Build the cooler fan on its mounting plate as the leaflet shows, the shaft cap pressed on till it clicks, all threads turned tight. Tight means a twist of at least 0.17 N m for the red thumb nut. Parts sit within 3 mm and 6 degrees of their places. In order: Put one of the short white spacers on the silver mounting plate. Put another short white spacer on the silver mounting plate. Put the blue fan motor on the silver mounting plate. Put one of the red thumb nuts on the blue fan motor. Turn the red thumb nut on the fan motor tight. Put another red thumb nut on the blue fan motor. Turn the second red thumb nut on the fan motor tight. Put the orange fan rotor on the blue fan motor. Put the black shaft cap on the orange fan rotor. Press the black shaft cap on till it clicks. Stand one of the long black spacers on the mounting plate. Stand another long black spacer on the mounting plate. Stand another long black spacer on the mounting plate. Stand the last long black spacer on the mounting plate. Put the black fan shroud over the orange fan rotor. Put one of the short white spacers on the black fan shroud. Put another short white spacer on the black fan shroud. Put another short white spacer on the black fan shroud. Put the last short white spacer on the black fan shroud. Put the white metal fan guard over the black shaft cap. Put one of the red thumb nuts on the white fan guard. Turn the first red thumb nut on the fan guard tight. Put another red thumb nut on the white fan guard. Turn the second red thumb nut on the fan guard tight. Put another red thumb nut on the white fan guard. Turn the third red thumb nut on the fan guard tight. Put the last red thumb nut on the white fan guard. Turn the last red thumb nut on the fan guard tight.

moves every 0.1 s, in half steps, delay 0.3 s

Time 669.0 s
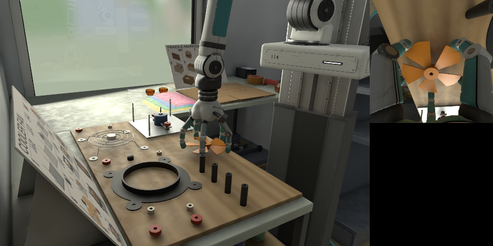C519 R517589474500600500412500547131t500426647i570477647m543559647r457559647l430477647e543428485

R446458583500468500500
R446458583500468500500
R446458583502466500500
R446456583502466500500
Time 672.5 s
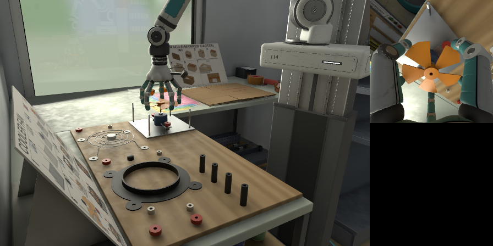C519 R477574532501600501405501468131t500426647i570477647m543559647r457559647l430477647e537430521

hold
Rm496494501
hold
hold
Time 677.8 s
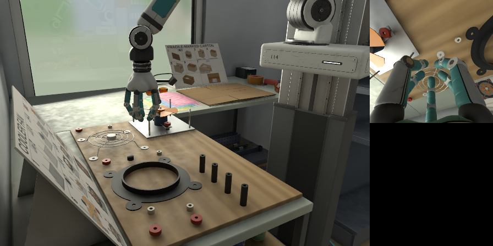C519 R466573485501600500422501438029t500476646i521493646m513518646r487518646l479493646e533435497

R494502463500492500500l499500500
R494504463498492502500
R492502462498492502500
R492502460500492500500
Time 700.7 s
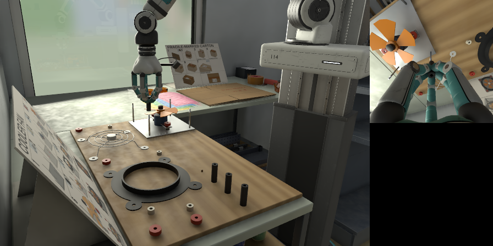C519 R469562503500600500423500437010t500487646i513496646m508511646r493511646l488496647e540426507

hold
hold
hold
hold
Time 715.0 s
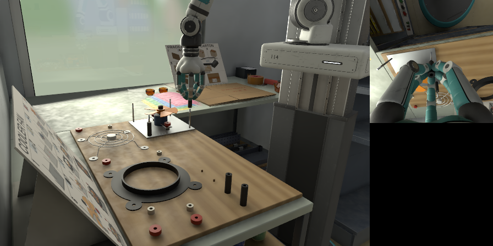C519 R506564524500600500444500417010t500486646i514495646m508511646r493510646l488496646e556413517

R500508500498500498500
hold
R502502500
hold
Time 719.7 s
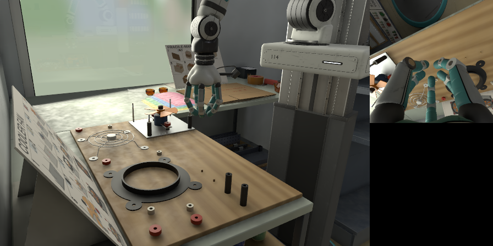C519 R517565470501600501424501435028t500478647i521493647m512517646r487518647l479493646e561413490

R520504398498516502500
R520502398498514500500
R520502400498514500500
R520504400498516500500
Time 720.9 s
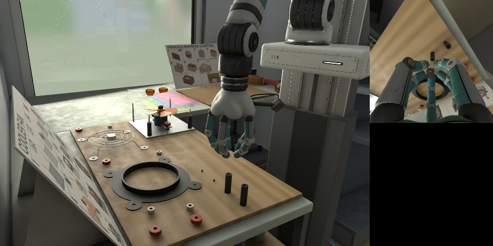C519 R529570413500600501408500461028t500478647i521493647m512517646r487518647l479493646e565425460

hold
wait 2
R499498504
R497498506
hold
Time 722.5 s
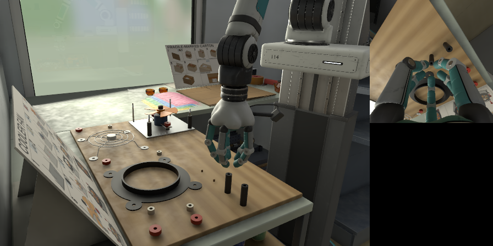C519 R529579413500600500408500461028t500478647i521493647m512517646r487518647l479493646e562431456

R501518504
R502510502
hold
R500498502
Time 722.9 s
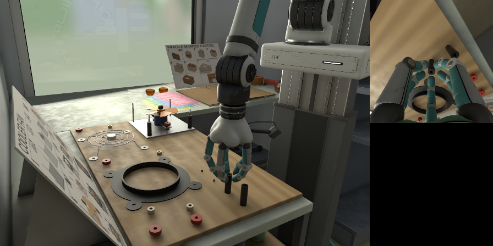C519 R528587413500600500408500461028t500478647i521493647m512517646r487518647l479493646e559435453

Rt500502500i499501500m499499500r501498500l501501500
Rt500506500i495502500m498496500r503496500l504502500
Rr503496500
Rt500506500i495501500m497496500r503495500l505501500
Rt500506500i495502500m497496500r503495500l505501500
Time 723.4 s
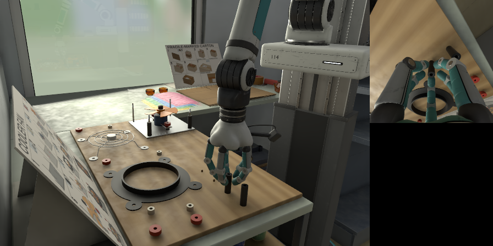C519 R529587413500600500408500461027t500479647i520493647m512517646r487518647l479493646e559436453

Rt500506500i495502500m497496500r503495500l505501500
Rt500501500i495502500m497496500r504495500l505502500
Rt500503498i498500499m499499499r502498498
Rt500506496i494502496m496495496r505494495l504502497
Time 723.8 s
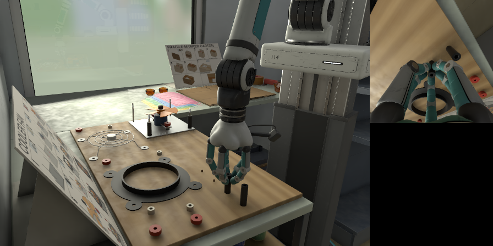C519 R529587413500600500408500461014t500486647i514495647m509513647r491512647l485495647e559436453

Rt500510495i489504493m494492494r507491493l508503494
Rt500510495i489504493m493490494r508489493l509503494
Rt500508496i491503495m494492495r507491494l507501496
hold
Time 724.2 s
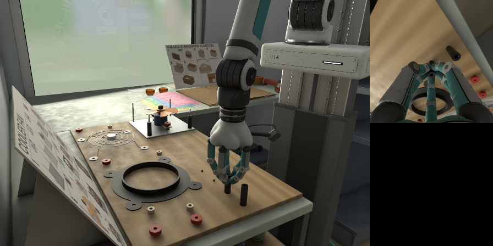C519 R529587413500600500408500461012t500487647i513496647m509512647r491512647l488496647e559436453

hold
R500486502i492504495
R499474506
R488472524
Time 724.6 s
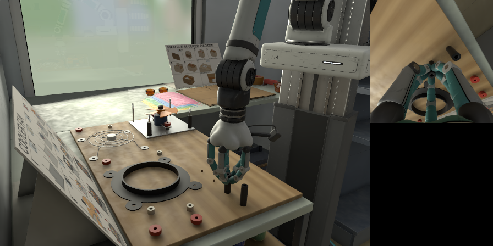C519 R529587413500600500408500461011t500488647i512496647m509512647r491511647l488496646e559436453

R472476546
R459478568
R448476583
R445478590500502500500
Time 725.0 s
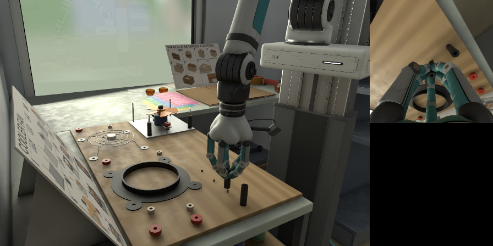C519 R527583416500600500408500461011t500488647i513496647m508512647r491511647l488496646e559432458

R445478592
R445478592t500508496i490504494m494491494r508490493
R445476592t500509495m493490493r508489492l509501495
R445476592i489505493m493489493r509488492
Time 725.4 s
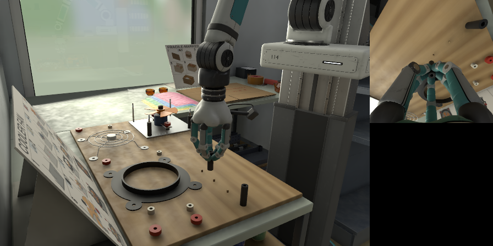C519 R516579433500600500408500461011t500488647i513496647m508512647r491511647l488496646e553427469

R445478592t500510495i488505493l510502495
R445478590
R445478590502502502500
R447478591
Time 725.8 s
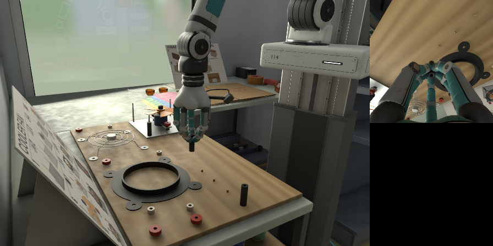C519 R504574453501600499408500461011t500488647i512496646m508511646r491511647l488496646e549424481

R447478593
R445478590
R445476590
R445478590
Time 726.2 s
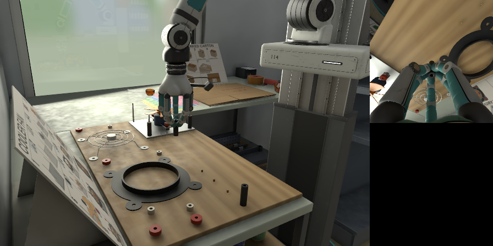C519 R491570472500600500407500462011t500488647i512496646m508511646r491511647l488496646e546423492

R445478590
R447478591500502500500
R447476591
R445476590
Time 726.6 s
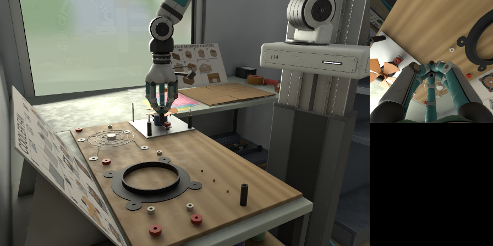C519 R479565491500600500407500462011t500488647i512496646m508511646r491511647l488496646e543424502

R445478590
R447478591
R447478591
R447480591
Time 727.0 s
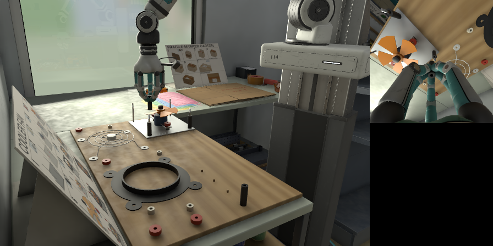C519 R467560511500600499407500463011t500488647i512496646m508511646r491511647l488496646e539427512

R448486587
R455504576500502502500
R466524559
R482530534r510489492
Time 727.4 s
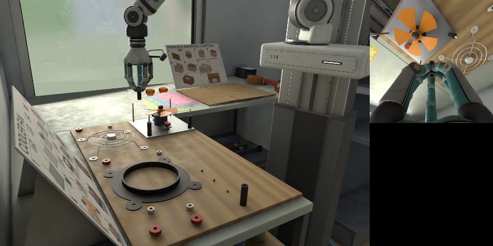C519 R456557528500600499407500463011t500488647i512496646m508511646r491511647l488496646e536431518

R494526511
R502518500
R504512499
R504506499
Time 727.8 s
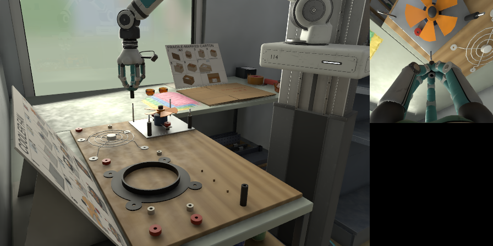C519 R448562541500600499407500464011t500488647i512496646m508511646r492511647l488496646e530440525

R502502500
hold
hold
hold
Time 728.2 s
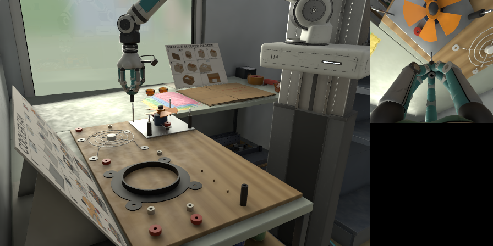C519 R448564541500600499407499464011t500488647i513496646m509511646r492511647l488496646e529441525

hold
hold
R505496497i489506493m492489493l509501495
R507496497
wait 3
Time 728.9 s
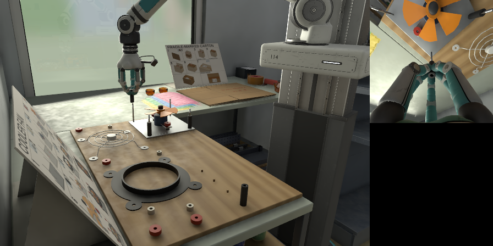C519 R448564541500600499407499464011t500488647i513496646m509511646r492511647l488496646e529441525

R502504498
R502508498
R502510500502500500500
R502506502
R502504500
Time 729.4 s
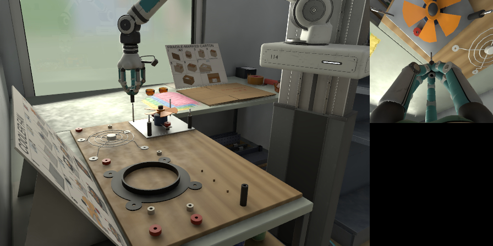C519 R448565540500600499407499464011t500488647i513496646m508511647r492511647l488496646e529442525

R502500500500500500500
hold
hold
R504508499
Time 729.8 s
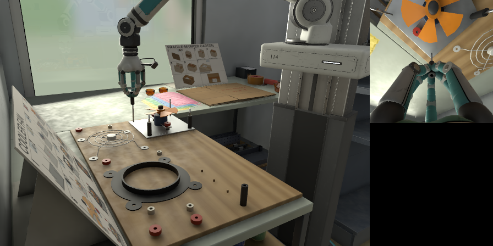C519 R448567540500600500407500464011t500488647i513496646m508511647r492511647l488496646e529443525

R504520499
R504532501
R502540500
R502546500
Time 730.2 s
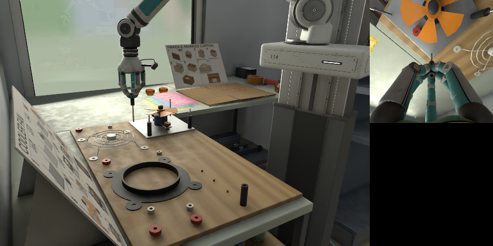C519 R448569540500600500407500464011t500488647i513496646m508511647r492511647l488496646e528444525

R502546498
R504542501
R504538501
R502528500
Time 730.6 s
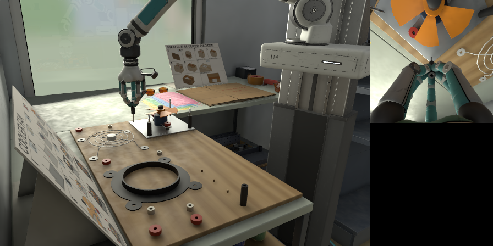C519 R448579540500600500407500464011t500488647i513496646m508511647r492511647l488496646e525450525

R502514498t500508496i491504495m494491494r507491494l506501496
Rt500503499i497502499m498497498r503497498l502500499
R502498500t500499500i501500500m500501500r500501500l499500500
hold
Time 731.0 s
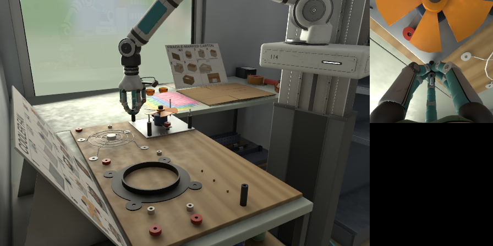C519 R448585540500600500407500464011t500488647i513496647m508511647r492511647l488496646e523454526

Rm500501500r500501500
Rt500499500i501500500m501500500l499499500
Rt500497499i503499499m502502499r498502499l497499499
Rt500492499i507498499m504505499r496505499l494498500
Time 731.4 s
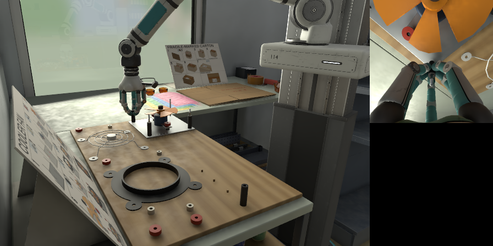C519 R448585540500600500407500464014t500486648i514496647m509513647r491513648l487496646e523454526

Rt500492499m504506499r496506499l493498500
Rt500495500m503504501r497504500
Ri502499501m501501501r499502500l497499501
hold
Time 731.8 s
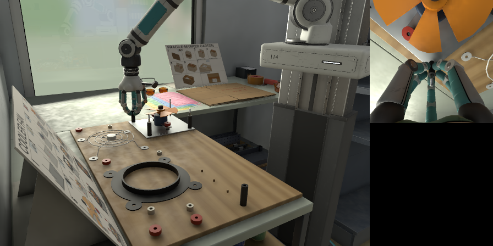C519 R448585540500600500407500464022t500481647i518494646m512516646r489515646l483494646e523454526

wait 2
R504486501
R504470499
R505448497
R507430493
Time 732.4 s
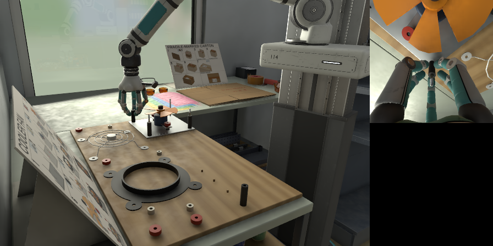C519 R448585540500600500407500464029t500478647i521493647m513518647r487518646l479493647e523454526

R518418477
R530418454500502500500
R546440430500504498500
R554468415500506498500
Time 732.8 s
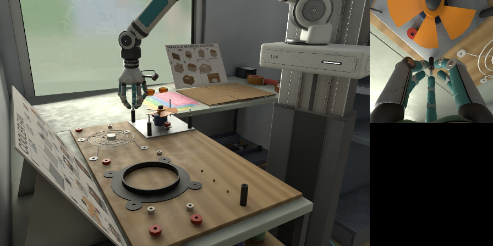C519 R449573539499600500407500464028t500478647i521493647m513518647r487518646l479493647e528444524

R559490410498506500500
R559500408498504500500
R559502408500504500500
R560502406500506500500
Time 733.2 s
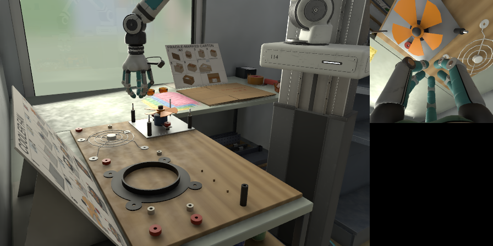C519 R459563524500600501406500467028t500478647i521493647m513518647r487518646l479493647e535431515

R559502408498506500500
R559504408498506500500
R559502408500506500500
R559502408
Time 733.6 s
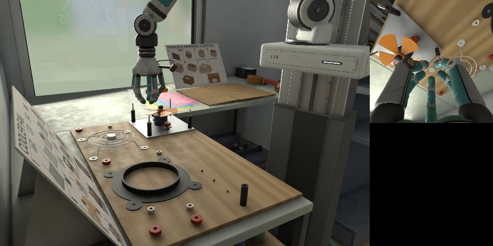C519 R471564504500600500405500470028t500478647i521493647m513518647r487518646l479493647e541425506

R559502408498504498500
R557502408498506500500
R559504408498506500500
R559504408498504500500
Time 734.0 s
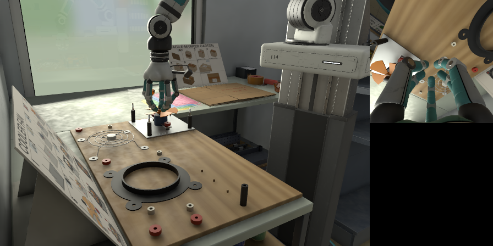C519 R484565484499600501404500474028t500478647i521493647m513518647r487518646l479493647e546422496

R557502410500504500500
R557502410500506500500
R557502408498506500500
R559504408498506498500
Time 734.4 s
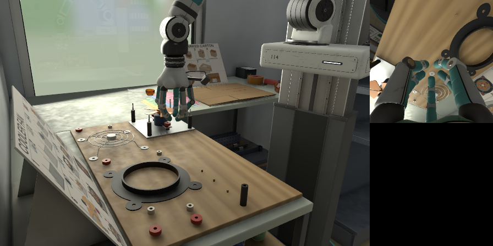C519 R494566467500600500403500477028t500478647i521493647m513518647r487518646l479493647e550420489

R559504410
R557504410498504500500
R557502410498506500500
R557502410498506500500
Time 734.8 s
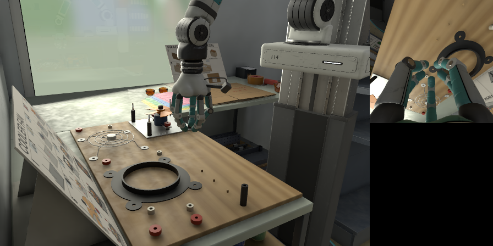C519 R509567444500600501402500482028t500478647i521493647m513518647r487518646l479493647e557421476

R557502410498506500500
R557502410
R557504410498504500500
R554506413500506500500
